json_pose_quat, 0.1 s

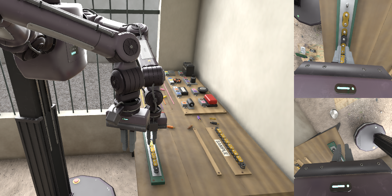R 422 -339 193, 0 0 -100, -100 9 0, 10. L 463 -108 45, 0 0 -100, 97 26 0, 10. Base. Camera 538 -833 596, -12 89 -44, 99 14 2
{"right": {"position": [0.422, -0.339, 0.193], "rotation": [0.001, -0.675, 0.738, -0.001], "gripper": 0.010}, "left": {"position": [0.463, -0.108, 0.045], "rotation": [0.002, 0.609, 0.793, -0.001], "gripper": 0.010}, "base": [0.000, 0.000, 0.000]}

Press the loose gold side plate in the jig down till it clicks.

{"right": {"position": [0.423, -0.340, 0.192], "rotation": [0.001, -0.675, 0.738, 0.000]}, "left": {"position": [0.463, -0.106, 0.031], "rotation": [-0.001, 0.609, 0.793, 0.001]}}
